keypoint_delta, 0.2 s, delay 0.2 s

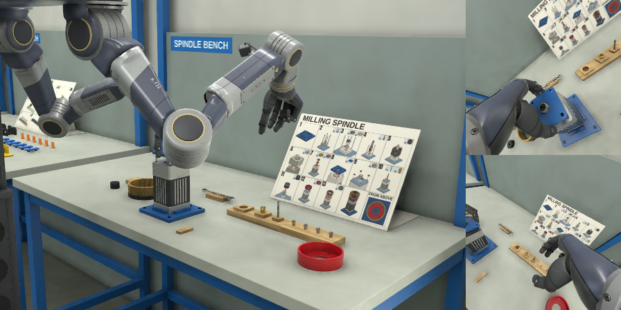R 90 231 1333, -30 94 17, 49 0 87, 49, tips 15 15 124, 24 79 125, 6 79 125, -10 40 66, -21 40 60. L -177 345 1562, 0 100 0, -70 0 -72, 75, tips 15 -4 124, 23 -94 126, 6 -94 125, -10 -42 56, -22 -41 51. Base. Camera 1382, 0 22 98, 100 -1 0

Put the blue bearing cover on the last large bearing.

R500500500500500500500500500t500500500i500500500m500500500r500500500l499500500 L499509500511499510490499489t500484499i500508501m500508500r499500500l501501501 B500500500
